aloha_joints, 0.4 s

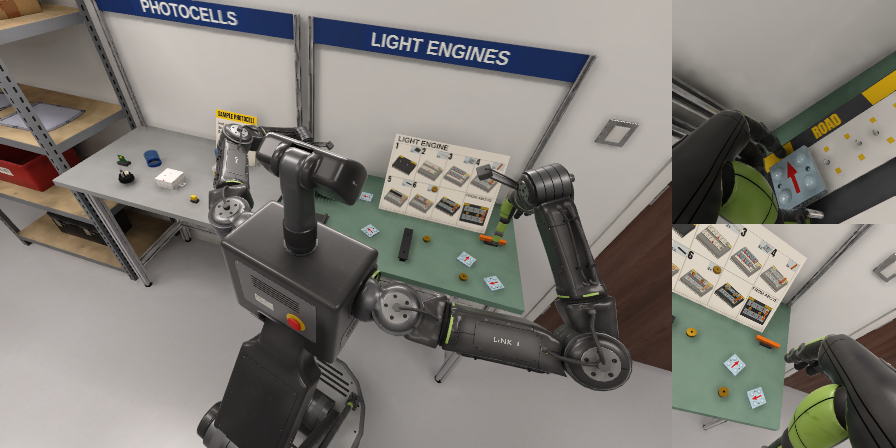R joints 119 78 -73 118 94 -99 40, 374 -339 347, 0 1 -100, 100 0 0, 96, tips 15 -12 123, 21 106 124, 4 106 125, -13 107 122, -28 104 102. L joints 101 46 -122 66 79 -42 50, 652 398 61, 0 -1 -100, -95 -31 0, 36, tips 15 -11 124, 15 -81 125, 6 -44 65, -10 -41 58, -22 -40 53. Torso joints 417. Base. Camera -316 -264 870, 62 34 -70, 53 -85 5
[1.755, 0.797, -2.137, 1.145, 1.379, -0.737, 0.868, 0.38, 0.015, -0.011, 0.124, 0.015, -0.081, 0.125, 0.006, -0.044, 0.065, -0.010, -0.041, 0.058, -0.022, -0.040, 0.053, 2.085, 1.361, -1.266, 2.059, 1.633, -1.734, 0.706, 1.00, 0.015, -0.012, 0.123, 0.021, 0.106, 0.124, 0.004, 0.106, 0.125, -0.013, 0.107, 0.122, -0.028, 0.104, 0.102, 0.417, 0.000, 0.000, 0.000]

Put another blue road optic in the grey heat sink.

[1.841, 0.816, -2.159, 1.228, 1.371, -0.799, 0.912, 0.43, 0.015, -0.008, 0.124, 0.015, -0.085, 0.125, 0.006, -0.044, 0.074, -0.010, -0.040, 0.063, -0.021, -0.039, 0.059, 2.086, 1.361, -1.265, 2.060, 1.634, -1.734, 0.706, 1.00, 0.015, -0.012, 0.123, 0.021, 0.106, 0.124, 0.004, 0.106, 0.125, -0.013, 0.107, 0.122, -0.028, 0.104, 0.102, 0.417, 0.000, 0.000, 0.000]
